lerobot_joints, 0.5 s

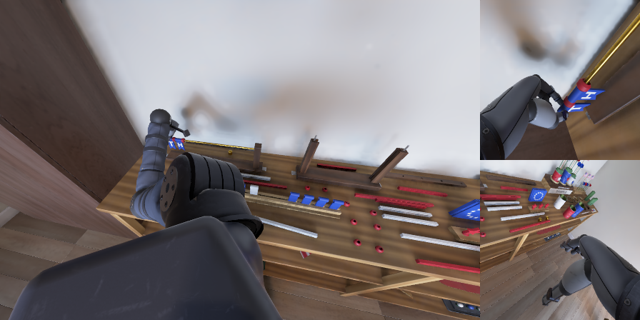R joints 72 48 -49 121 -121 103 -124, 510 -201 1177, 0 0 -100, 100 0 0, 96, tips 15 -12 123, 21 106 124, 4 106 125, -13 107 122, -28 104 102. L joints -37 28 91 91 26 -71 -23, -37 808 983, -41 24 -88, -51 -86 0, 4, tips 15 -34 124, 15 -60 125, 7 -44 66, -10 -41 59, -21 -41 53. Torso joints 774. Base. Head 70 46. Camera 77 76 1487, 24 65 -72, 94 -34 0
{"right_j1.pos": 72.2, "right_j2.pos": 48.1, "right_j3.pos": -48.6, "right_j4.pos": 121.1, "right_j5.pos": -121.3, "right_j6.pos": 102.6, "right_j7.pos": -123.5, "right_grip.pos": 100, "right_thumb_x.pos": 15.0, "right_thumb_y.pos": -12.0, "right_thumb_z.pos": 123.1, "right_index_x.pos": 21.1, "right_index_y.pos": 105.6, "right_index_z.pos": 124.2, "right_middle_x.pos": 4.0, "right_middle_y.pos": 106.3, "right_middle_z.pos": 125.3, "right_ring_x.pos": -12.5, "right_ring_y.pos": 106.7, "right_ring_z.pos": 121.6, "right_little_x.pos": -28.1, "right_little_y.pos": 104.4, "right_little_z.pos": 102.2, "left_j1.pos": -36.8, "left_j2.pos": 28.2, "left_j3.pos": 90.9, "left_j4.pos": 91.4, "left_j5.pos": 25.7, "left_j6.pos": -71.1, "left_j7.pos": -22.7, "left_grip.pos": 4, "left_thumb_x.pos": 14.9, "left_thumb_y.pos": -33.9, "left_thumb_z.pos": 124.3, "left_index_x.pos": 15.5, "left_index_y.pos": -60.4, "left_index_z.pos": 125.5, "left_middle_x.pos": 6.6, "left_middle_y.pos": -44.4, "left_middle_z.pos": 65.6, "left_ring_x.pos": -9.6, "left_ring_y.pos": -41.5, "left_ring_z.pos": 59.0, "left_little_x.pos": -21.5, "left_little_y.pos": -40.7, "left_little_z.pos": 53.3, "t1.pos": 774.5, "forward.pos": 0.0, "left.pos": 0.0, "turn_left.pos": 0.0, "pan.pos": 70.0, "tilt.pos": 45.9}

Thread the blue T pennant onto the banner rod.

{"right_j1.pos": 72.1, "right_j2.pos": 48.2, "right_j3.pos": -48.6, "right_j4.pos": 121.1, "right_j5.pos": -121.2, "right_j6.pos": 102.5, "right_j7.pos": -123.6, "right_grip.pos": 100, "right_thumb_x.pos": 14.9, "right_thumb_y.pos": -12.0, "right_thumb_z.pos": 123.1, "right_index_x.pos": 21.1, "right_index_y.pos": 105.6, "right_index_z.pos": 124.3, "right_middle_x.pos": 3.9, "right_middle_y.pos": 106.3, "right_middle_z.pos": 125.3, "right_ring_x.pos": -12.6, "right_ring_y.pos": 106.7, "right_ring_z.pos": 121.6, "right_little_x.pos": -28.2, "right_little_y.pos": 104.3, "right_little_z.pos": 102.2, "left_j1.pos": -37.4, "left_j2.pos": 28.1, "left_j3.pos": 91.8, "left_j4.pos": 94.1, "left_j5.pos": 26.6, "left_j6.pos": -73.8, "left_j7.pos": -22.2, "left_grip.pos": 12, "left_thumb_x.pos": 14.9, "left_thumb_y.pos": -26.5, "left_thumb_z.pos": 124.5, "left_index_x.pos": 14.5, "left_index_y.pos": -67.2, "left_index_z.pos": 125.6, "left_middle_x.pos": 6.6, "left_middle_y.pos": -44.4, "left_middle_z.pos": 66.5, "left_ring_x.pos": -9.6, "left_ring_y.pos": -41.5, "left_ring_z.pos": 59.9, "left_little_x.pos": -21.2, "left_little_y.pos": -40.8, "left_little_z.pos": 53.2, "t1.pos": 774.5, "forward.pos": 0.0, "left.pos": 0.0, "turn_left.pos": 0.0, "pan.pos": 69.9, "tilt.pos": 45.8}
